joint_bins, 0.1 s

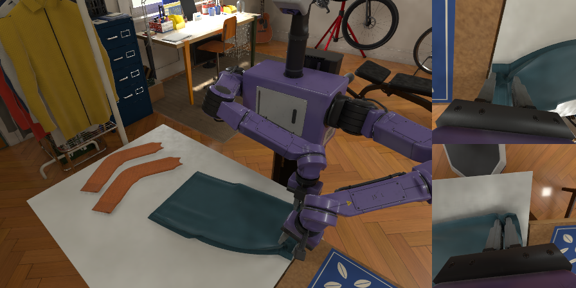R joints 103 -21 75 84 -53 -86 122, 304 203 845, 5 0 -100, -9 100 0, 11. L joints 111 69 57 117 -55 -76 -113, 441 240 839, -1 -28 -96, 9 -96 28, 36. Torso joints 680. Base. Camera 904 400 1567, -58 -54 -60, -65 76 -5

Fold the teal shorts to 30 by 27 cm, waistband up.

131 129 129 130 129 127 129 16 125 135 129 125 138 132 112 97 128 128 128 128
